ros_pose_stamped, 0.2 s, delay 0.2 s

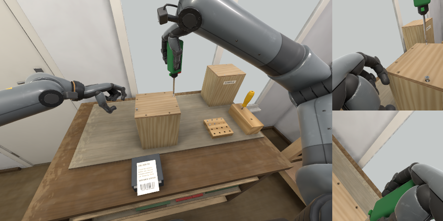R 564 -91 405, 5 -5 -100, 95 30 3, 35, tips 15 22 123, 26 73 125, 6 75 124, -15 74 121. L 537 127 254, -2 -46 -89, -82 52 -25, 20, tips 17 -21 108, 26 -72 109, 6 -44 75, -13 -40 67. Base. Head -8 43. Camera 130 -11 575, 73 -10 -68, -14 -99 0
right_pose: {position: {x: 0.5635, y: -0.0914, z: 0.4047}, orientation: {x: 0.593, y: 0.805, z: -0.008, w: 0.035}}
right_gripper: {position: 0.0352}
right_thumb: {thumb_x: 0.0146, thumb_y: 0.0219, thumb_z: 0.1230}
right_index: {index_x: 0.0259, index_y: 0.0726, index_z: 0.1245}
right_middle: {middle_x: 0.0056, middle_y: 0.0747, middle_z: 0.1243}
right_ring: {ring_x: -0.0150, ring_y: 0.0742, ring_z: 0.1211}
left_pose: {position: {x: 0.5367, y: 0.1267, z: 0.2541}, orientation: {x: 0.444, y: -0.864, z: 0.205, w: 0.117}}
left_gripper: {position: 0.0202}
left_thumb: {thumb_x: 0.0172, thumb_y: -0.0211, thumb_z: 0.1079}
left_index: {index_x: 0.0262, index_y: -0.0717, index_z: 0.1091}
left_middle: {middle_x: 0.0056, middle_y: -0.0439, middle_z: 0.0753}
left_ring: {ring_x: -0.0131, ring_y: -0.0400, ring_z: 0.0666}
base: {forward: 0.0000, left: 0.0000, turn_left: 0.000}
head: {pan: -0.137, tilt: 0.749}

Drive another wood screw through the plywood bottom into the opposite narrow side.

right_pose: {position: {x: 0.5653, y: -0.0926, z: 0.3891}, orientation: {x: 0.596, y: 0.802, z: -0.013, w: 0.028}}
right_gripper: {position: 0.0207}
right_thumb: {thumb_x: 0.0227, thumb_y: 0.0680, thumb_z: 0.1021}
right_index: {index_x: 0.0239, index_y: 0.0442, index_z: 0.1147}
right_middle: {middle_x: 0.0056, middle_y: 0.0585, middle_z: 0.1192}
right_ring: {ring_x: -0.0140, ring_y: 0.0667, ring_z: 0.1199}
left_pose: {position: {x: 0.5386, y: 0.1261, z: 0.2532}, orientation: {x: 0.444, y: -0.864, z: 0.205, w: 0.118}}
left_thumb: {thumb_x: 0.0171, thumb_y: -0.0212, thumb_z: 0.1079}
left_index: {index_x: 0.0261, index_y: -0.0715, index_z: 0.1094}
left_middle: {middle_x: 0.0056, middle_y: -0.0440, middle_z: 0.0754}
left_ring: {ring_x: -0.0130, ring_y: -0.0399, ring_z: 0.0663}
